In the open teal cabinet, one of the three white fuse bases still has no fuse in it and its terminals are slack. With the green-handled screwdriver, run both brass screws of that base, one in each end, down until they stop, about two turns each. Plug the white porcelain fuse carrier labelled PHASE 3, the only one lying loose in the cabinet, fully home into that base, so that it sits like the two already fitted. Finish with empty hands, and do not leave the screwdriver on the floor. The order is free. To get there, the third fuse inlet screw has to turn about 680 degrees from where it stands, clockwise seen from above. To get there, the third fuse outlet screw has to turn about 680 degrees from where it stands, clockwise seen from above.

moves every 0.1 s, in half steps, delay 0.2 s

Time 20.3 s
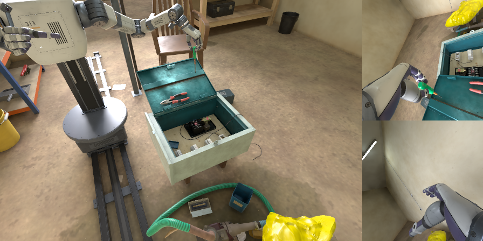C546 R400551388600499493494459409096t515488623i521606624m504606625r487607622l472604602e294517390 L519627527509599510411503546013t515467625i524440626m506437625r490460564l479461558e427612569

hold
hold
B504500500
B512500500
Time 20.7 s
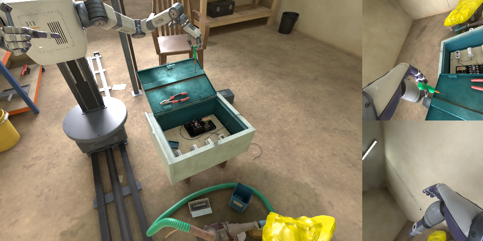C546 R400551388600499493494459409096t515488623i521606624m504606625r487607622l472604602e294517390 L519627527509599511411503546013t515467625i524440626m506437625r490460564l479461558e427612569

B522500500
B532500500
B540500500
B547501500
